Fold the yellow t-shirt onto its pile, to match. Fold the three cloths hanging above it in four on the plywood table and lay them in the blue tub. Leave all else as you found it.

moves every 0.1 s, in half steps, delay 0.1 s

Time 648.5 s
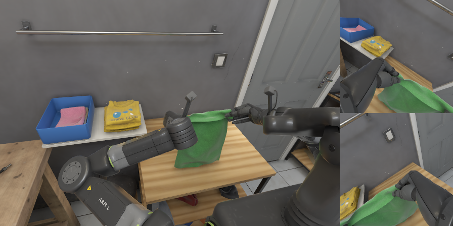C536 R568608400421552531543513589000t513544625i519554626m502548626r487547622l472549609e661621372 L520608388556553564580486441000t514455625i521447626m504453626r487453622l472451610e447615323

R487538548491502494500 L489538549490498500500
R487540548489502494500 L487540548488498500500
R487540548489502496500e487510504 L488540547488498500500
R487540548487502496500e487508504 L488540547488498500500
R489542549487504496500e483508505 L489542549486496498500
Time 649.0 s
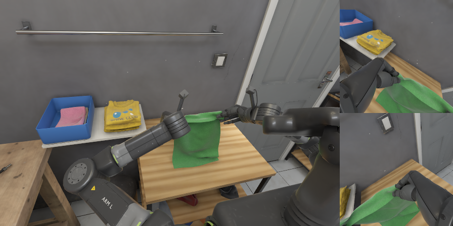C536 R565618412423558527545519587000t513544625i519554626m502548625r487547622l472549609e658624373 L518618400555558559581481444000t514455625i521447626m504453626r487453622l472451610e449618324

R488542547487504496500 L487542548486496498500
R488542547487502496500 L487542548486498498500
R488540547487502496500 L488542547486500498500
R489542549487502496500 L489542547486500498500
R489542549486500498500 L487542548488498498500
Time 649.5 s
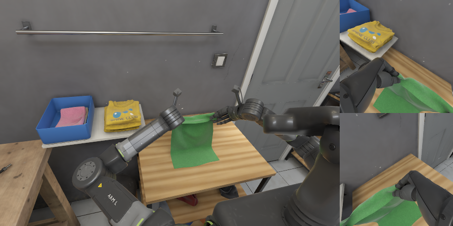C536 R562630425426565521548528583000t513544625i519554626m502547625r487547622l472549609e653627374 L514630413556564552581472448000t514455625i521447626m504453626r487453622l472451610e453622328

R489542549488500498500 L488542547489498496500
R488542547488500498500 L488544547487500496500e519504520
R488544545486500498500 L488544547486500498500
R490546543487502496500e468500510 L488544545488500498500
R490548543489502496500 L491546541488500498500
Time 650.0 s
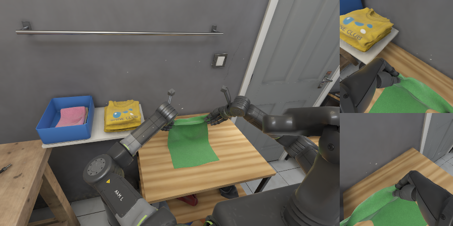C536 R558644439428569511548538579000t513544625i519554626m502548626r487547622l472549609e644629377 L511643428558569543580463453000t514455625i521447626m504453626r487453622l472451610e459624334

R491550539489502496500 L491552537486498498500
R490550535489502496500 L492552535486498499500
R493542527491502494500 L491542527490498500500
R494530519492500497500 L494528519494498501500
R499514508 L497514508
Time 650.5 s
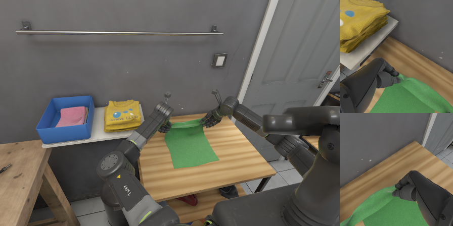C536 R556657449431573505551543574000t513544625i519554627m502548625r487547622l472549609e636631379 L509656437559573536580456458000t514455625i521447627m504453625r487453622l472451610e466626339

hold
hold
hold
hold
hold
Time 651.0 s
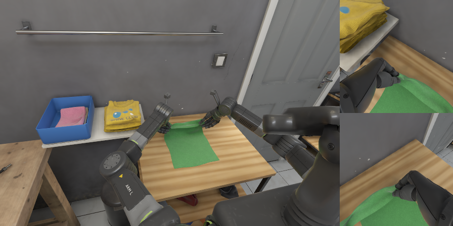C536 R556658449431573504551544574000t513544625i519554627m502548625r487547622l472549609e635631379 L508658437558573536580456459000t514455625i521447626m504453625r487453622l472451610e467627339

R504496489498502498500 L506496489498500500500
R508494477496502497500 L510494477496500499500
R514492466494500497500 L512492466492500499500
R516494456492500497500 L516494456490498500500
R519496453491502494500 L519496453490498500500
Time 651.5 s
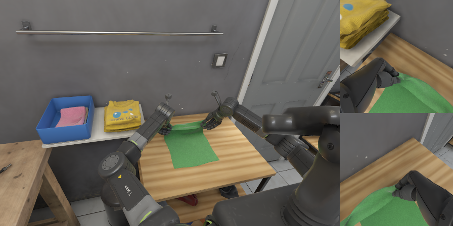C536 R558657444433574502552545572000t513544625i519554627m502547625r487547622l472549609e637631378 L510657432559574533580454461000t514455625i521447626m504453625r487453622l472451610e466627338

R517498450489502494500e521496498 L519498451488498500500e491494494
R517498450489504494500 L517500450488496500500
R517500450489504494500 L517500450487496502500
R515504450487504494500 L517502450486496501500
R515504452485504491500 L517504452484496501500
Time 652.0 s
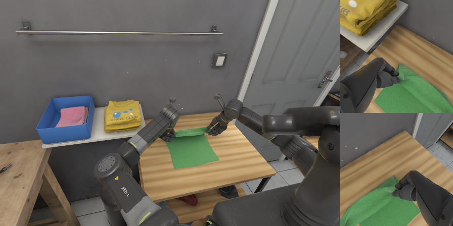C536 R562658431437577497557549566000t513544625i519554627m502548626r487547622l472549609e643631377 L515657420557578527581451468000t514455625i521447626m504453625r487453622l472451610e463626337

R512510453485504491500 L514512454484498499500
R512518455485502491500 L512518455482498499500
R512524457483502491500 L510524457482496501500
R509528461483502491500 L511526461482496501500
R509530463485502491500 L511530461482498501500
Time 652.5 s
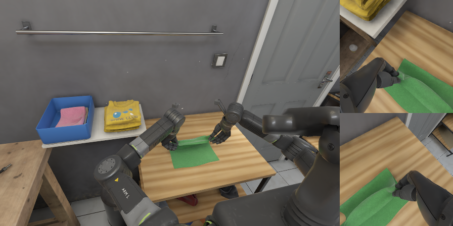C536 R566663419443581487563553556000t513544625i519554627m502548625r487547622l472549609e645633376 L519663407556581516582447480000t514455625i521446627m504453625r487453622l472451610e463629336

R509530463485502491500 L511530461484500501500e502508498
R508530467485502491500 L511532463484500501500e502508498
R506532467487500492500 L508532465486500501500
R508532465489500492500e505508495 L509532463487500502500
R509530463493500495500 L509530461492500501500
